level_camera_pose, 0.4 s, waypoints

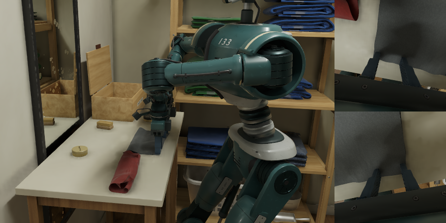R 1 528 1380, 0 100 0, 15 0 99, 42. L -22 528 1215, 0 100 0, 10 0 100, 42. Base. Camera 542, 1 30 95, 100 -2 0
R500632595500600500515500599042 L495632554500600500510500600042 B500500500

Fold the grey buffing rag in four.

R500633595500600501515499599035 L495633554501600500510500600034
